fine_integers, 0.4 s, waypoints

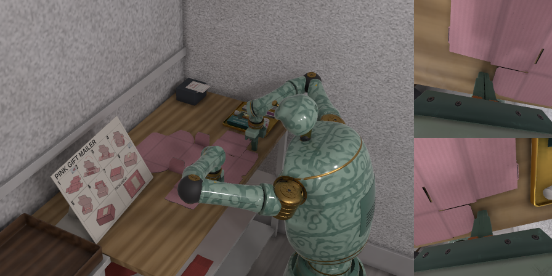R 458 -258 812, 1 -4 -100, -1 -100 4, 0. L 459 140 812, 1 2 -100, -1 -100 -2, 0. Base. Camera -323 1626 2276, 39 -72 -57, -88 -48 1
45753,-25763,81226,31032,-120,140,0,45910,13992,81216,-31193,184,-155,0,0,0,0

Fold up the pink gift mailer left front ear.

45682,-24691,80876,31037,-105,19,0,45772,13080,80764,-31125,183,-29,500,-7,-1,-4
